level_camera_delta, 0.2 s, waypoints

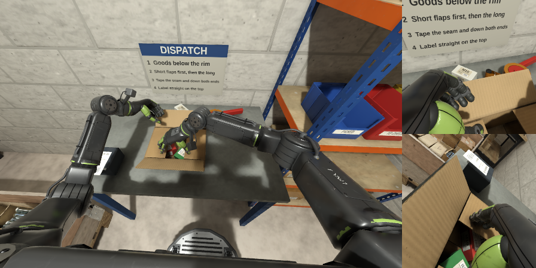R -112 540 356, -2 100 1, -100 -2 5, 96, tips 15 -11 123, 21 106 124, 4 106 125, -12 107 121, -28 105 102. L -187 462 490, 61 79 -3, -4 0 -100, 36, tips 15 -21 125, 21 -73 125, 4 -72 126, -13 -73 122, -27 -75 109. Base. Head 3 50. Camera 1434, 0 76 64, 100 0 0

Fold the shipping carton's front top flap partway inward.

R500502500500500502500t500504501i500500500m500500500r500500500l500500500 L510480540500500498499t500500500i500501500m500500500r500501500l500500500 B500500500 E499496
